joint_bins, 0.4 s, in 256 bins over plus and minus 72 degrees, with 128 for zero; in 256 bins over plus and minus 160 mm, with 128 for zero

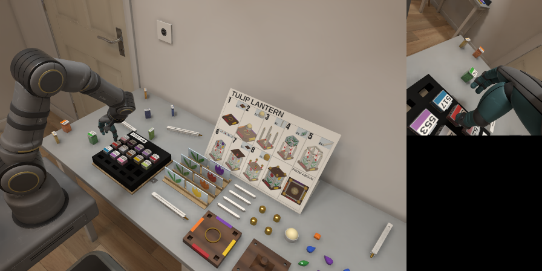R joints 19 19 21 121 41 49 -119, 388 110 905, 0 -1 -100, -2 100 -1, 50, tips 13 8 104, 18 71 105, 3 71 105. Torso joints 547. Base. Camera -56 -651 1627, 61 45 -65, 62 -78 5

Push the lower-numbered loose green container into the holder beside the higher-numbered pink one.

110 136 136 121 128 114 145 160 128 128 128 128 128 128 128 128 128 128 128 128 128
